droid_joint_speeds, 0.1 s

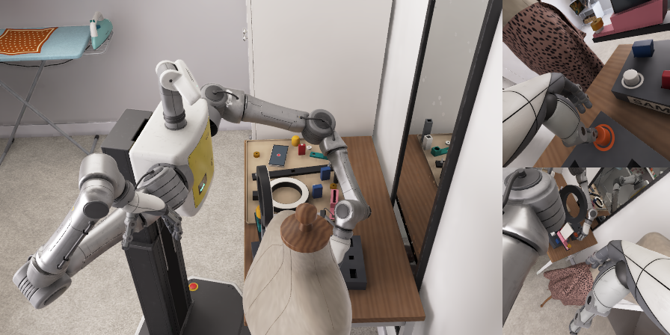R joints 125 147 -66 125 -46 113 158, 130 -427 570, -3 -22 -97, 76 63 -17, 104, tips 9 -10 133, 25 112 135, 7 113 135, -11 113 131. L joints 71 27 -94 70 -58 42 110, 552 -71 82, 0 1 -100, 25 97 1, 37, tips 14 -24 134, 26 -78 135, 7 -78 136, -11 -44 71. Torso joints 795. Base. Camera 588 -1190 1515, -19 73 -65, 98 22 -4

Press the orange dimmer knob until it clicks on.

[0.00, 0.00, 0.00, 0.00, 0.00, 0.00, 0.00, 0.00, 0.000, 0.000, 0.000, 0.000, 0.000, 0.000, 0.000, 0.000, 0.000, 0.000, 0.000, 0.000, 0.02, 0.05, 0.00, 0.07, -0.01, -0.01, 0.04, 0.64, 0.000, 0.000, 0.000, 0.000, 0.000, 0.000, 0.000, 0.000, 0.000, 0.000, 0.000, 0.000, 0.001, 0.000, 0.000, 0.00]
